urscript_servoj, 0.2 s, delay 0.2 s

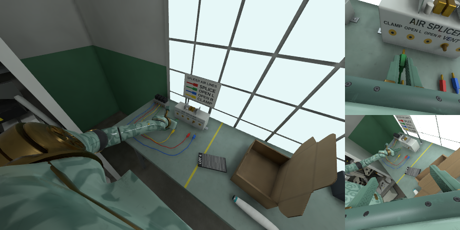R joints 50 71 -18 107 -81 90 -41, 432 -281 469, 27 83 -49, 81 -48 -35, 110. L joints 19 44 -34 88 20 -40 -124, 562 364 59, 80 3 -60, 3 -100 -1, 14. Torso joints 416. Base. Head 37 43. Camera 108 49 638, 58 44 -69, 60 -80 0
servoj([0.8739, 1.2471, -0.3138, 1.8688, -1.4112, 1.5637, -0.7240]) # right
rq_move(0) # right
servoj([0.3298, 0.7709, -0.5918, 1.5403, 0.3465, -0.6975, -2.1659]) # left
rq_move(222) # left
set_torso([0.416])
set_base([0.000, 0.000, 0.0000])
set_head([0.6435, 0.7567])

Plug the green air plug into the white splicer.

servoj([0.8728, 1.2482, -0.3124, 1.8696, -1.4095, 1.5632, -0.7241]) # right
servoj([0.4313, 0.7295, -0.6490, 1.4433, 0.3892, -0.6698, -2.2267]) # left
rq_move(254) # left
set_base([0.000, 0.000, -0.0001])
